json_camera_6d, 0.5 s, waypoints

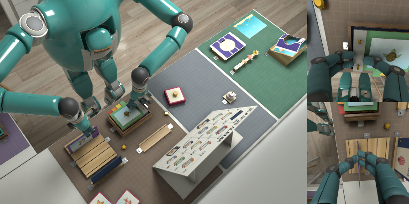R -278 117 1174, 7 42 91, 65 67 -36, 0, tips 0 -7 145, 12 6 146, -12 6 146. L -71 9 1330, -7 49 87, -76 54 -37, 18, tips 0 19 130, 12 -16 131, -12 -16 131. Base. Camera 2016, 6 -49 -87
{"right": {"position": [-0.278, 0.117, 1.174], "rotation": [0.759, -0.612, 0.222, 0.647, 0.673, -0.358], "gripper": 0.000, "thumb": [0.000, -0.007, 0.145], "index": [0.012, 0.006, 0.146], "middle": [-0.012, 0.006, 0.146]}, "left": {"position": [-0.071, 0.009, 1.330], "rotation": [0.649, 0.684, -0.333, -0.757, 0.539, -0.369], "gripper": 0.018, "thumb": [0.000, 0.019, 0.130], "index": [0.012, -0.016, 0.131], "middle": [-0.012, -0.016, 0.131]}, "base": [0.000, 0.000, 0.000]}

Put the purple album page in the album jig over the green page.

{"right": {"position": [-0.275, 0.101, 1.149], "rotation": [0.759, -0.612, 0.223, 0.647, 0.671, -0.361], "gripper": 0.001, "thumb": [0.000, 0.018, 0.129], "index": [0.012, -0.016, 0.136], "middle": [-0.012, -0.012, 0.136]}, "left": {"position": [-0.071, 0.010, 1.331], "rotation": [0.649, 0.684, -0.333, -0.757, 0.538, -0.370], "gripper": 0.020, "thumb": [0.000, 0.021, 0.130], "index": [0.012, -0.017, 0.131], "middle": [-0.012, -0.017, 0.131]}, "base": [0.000, 0.000, 0.000]}
